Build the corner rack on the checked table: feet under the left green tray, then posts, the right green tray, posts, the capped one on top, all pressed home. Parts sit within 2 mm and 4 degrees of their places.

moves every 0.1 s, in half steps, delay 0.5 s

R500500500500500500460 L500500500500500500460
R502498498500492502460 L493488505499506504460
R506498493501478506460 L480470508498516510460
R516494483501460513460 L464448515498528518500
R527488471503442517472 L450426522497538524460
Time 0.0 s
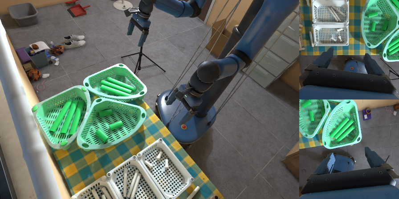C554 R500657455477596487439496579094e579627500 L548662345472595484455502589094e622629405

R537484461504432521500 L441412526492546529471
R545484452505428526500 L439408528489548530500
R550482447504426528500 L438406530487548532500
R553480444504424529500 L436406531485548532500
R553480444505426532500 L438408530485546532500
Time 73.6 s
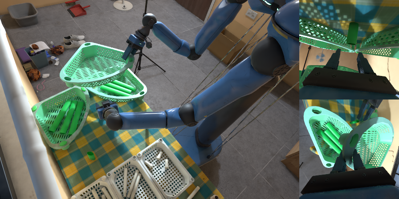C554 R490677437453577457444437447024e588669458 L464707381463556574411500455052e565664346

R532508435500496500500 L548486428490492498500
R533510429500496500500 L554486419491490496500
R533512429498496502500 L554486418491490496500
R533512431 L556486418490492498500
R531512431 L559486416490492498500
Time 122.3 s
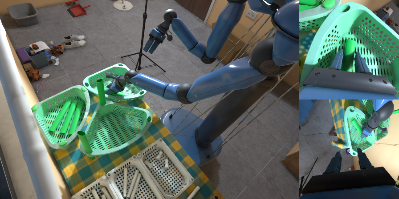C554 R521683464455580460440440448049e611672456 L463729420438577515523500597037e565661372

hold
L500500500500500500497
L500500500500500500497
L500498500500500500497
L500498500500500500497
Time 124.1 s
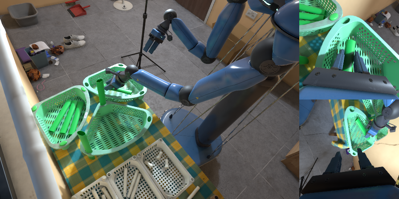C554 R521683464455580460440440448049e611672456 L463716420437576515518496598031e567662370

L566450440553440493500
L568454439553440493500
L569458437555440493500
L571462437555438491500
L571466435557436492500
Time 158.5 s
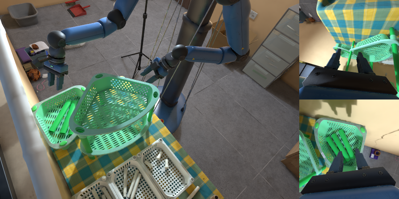C554 R409686385482591462410500544038e476636465 L516682407435574486534512407050e633639429

B504491510
B504491510
R500500500 B504491510
B504491511
B504490511
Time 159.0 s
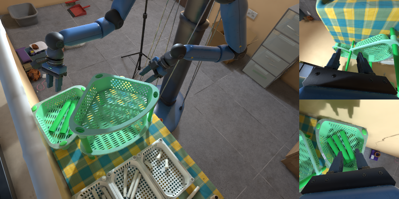C554 R408686383483591462409500541038e473636464 L514682407435574484537512408050e631639433

B505490511
B505491511
B504491511
B504490510
B504491510
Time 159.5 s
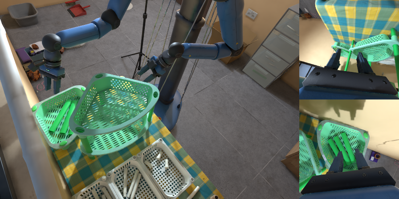C554 R407686379484591461407500538038e468636463 L512682408436574481541512409050e628639438

B504491510
B504491510
B504492510
B503493509
B503493508
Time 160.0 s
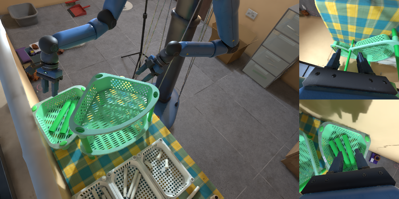C554 R406686375486591460406500534038e464636462 L510682409436574479544512411050e624639444

B503493507
B503494506
B502495506
B502496505
B501497504
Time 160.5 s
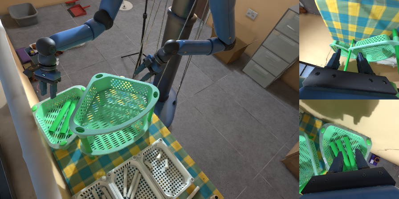C554 R405686372488591460405500530038e460636460 L508682409437574476548512413050e621639448

B501497503
B501498502
hold
hold
hold
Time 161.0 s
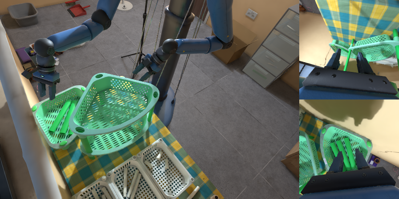C554 R405686370488591460404500528038e457636459 L507682409438574475549512414050e618639451

hold
hold
hold
hold
hold
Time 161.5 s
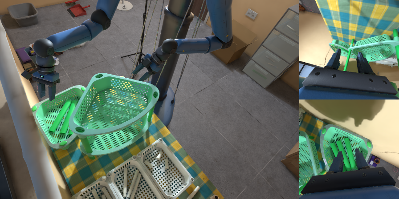C554 R405686369489591460404500528038e456636459 L506682409438574475550512414050e618639452

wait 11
R500502500 L500502500
R500512500e500512500 L500512500e500512500
R500526500e500528500 L500526500e500528500
R500540500e500540500 L500540500e500538500
R500550500e500542500 L500550500e500542500
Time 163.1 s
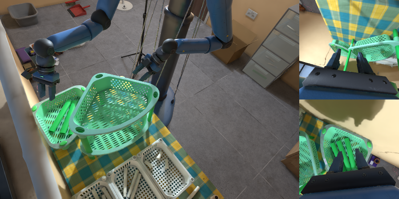C554 R405686369489591460404500528038e456636459 L506682409438574475550512414050e618639452

R500548500e500542500 L500548500e500542500
R500542500e500542500 L500542500e500540500
R500540500e500540500 L500540500e500540500
R500538500e500540500 L500538500e500540500
R500536500e500540500 L500538500e500540500
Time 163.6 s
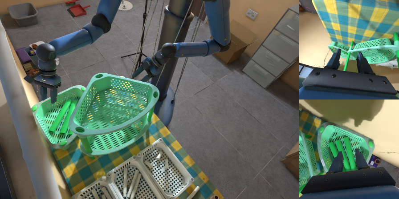C554 R405693369489591460404500528038e456641459 L506690409438574475550512414050e618644452

R500538500e500540500 L500538500e500540500
R500534500e500540500 L500534500e500540500
R500520500e500534500 L500520500e500532500
hold
hold
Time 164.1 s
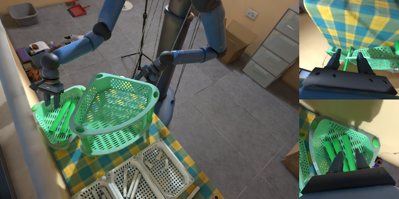C554 R405705369489591460404500528038e456653459 L506702409438574475550512414050e618656452

hold
hold
hold
R500504500 L500504500
R502516502e500518500 L500516502e500516498
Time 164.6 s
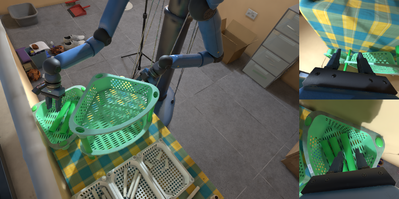C554 R405711369489591460404500528038e456661459 L506707409438574475550512414050e618665452

R500530500e500534500 L500530502e500532498
R500536500e500540500 L500534500e500538500
R500526500e500530500 L500528498e500530502
R500514500e500516500 Le500514502
hold
L502500502
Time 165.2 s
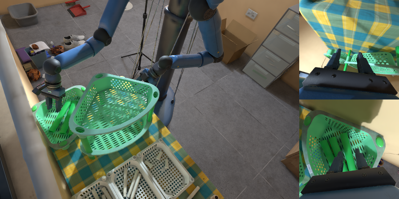C554 R405712369489591460404500528038e456662459 L506709409438574475550512414050e618666452

hold
hold
R501502486500496500500
R502504472500492500500
R504510462500492500500
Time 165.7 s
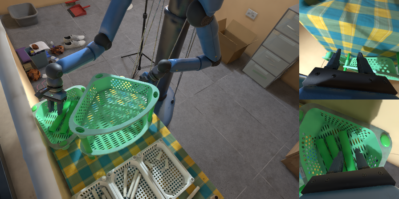C554 R405718369489591460404500528038e456669459 L506715409438574475550512414050e618672452

R502518460500492500500
R502528472500494500500
R501532488
R499530496
R500524498
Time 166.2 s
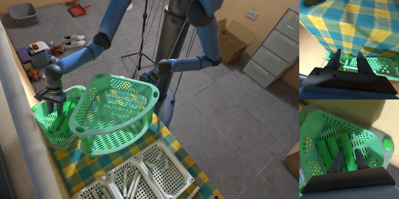C554 R405719366490591459403500525038e455666457 L506715410438574475550512414050e618672452

R500520500
R500514498
R500508500
R500502500
hold
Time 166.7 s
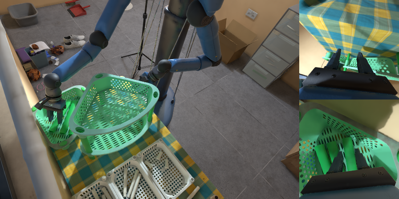C554 R405726360492591459402500521038e453660450 L506715409438574475550512414050e618672452

hold
R500500500500500500497
R500500500500500500497
hold
R500500500500500500497
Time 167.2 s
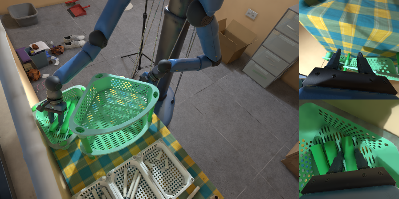C554 R405730359492591459402500521038e452659449 L506715409438574475550512414050e618672452

hold
R500498500500500500497
hold
R500500502500500500497
R500500502500500500497
R500500500500500500497
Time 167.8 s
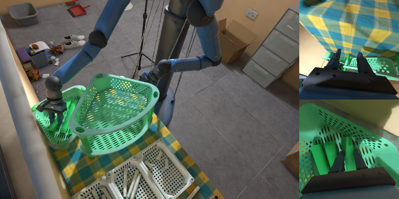C554 R405730359492591459402500521032e452658449 L506715409438574475550512414050e618672452

R500500500500500500497
R502500500500500500497
R502500500500500500497
R500500500500498500497
R500500500500500500497
R500500500500500500497
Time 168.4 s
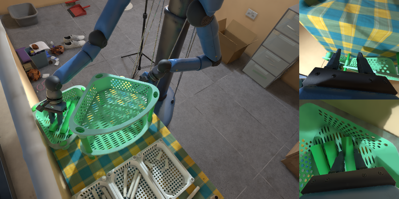C554 R405730360492591459402500521031e452659449 L506715409438574475550512414050e618672452

R500496500500500500497
R500482500
R500464500500500500497
R498438498500498500497
R499418494
R507406487500490502497
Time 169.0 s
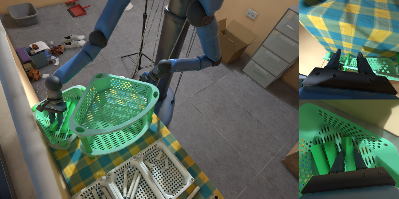C554 R406730360492591459402500520031e452659449 L506715409438574475550512414050e618672452

R514402481498482502497
R523400476497474503500
R530400476497466505497
R538402477494462507500
R541404478494460507500
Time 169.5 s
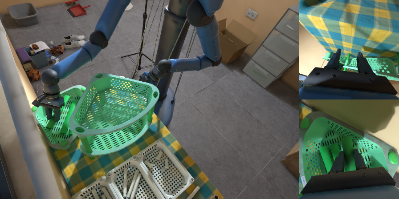C554 R405717359492591459402500520031e453660451 L506715409438574475550512414050e618672452

R547406479494456509500
R552406478492452510500
R553410481492450510500
R557410482489446512500
R561414482487444514500
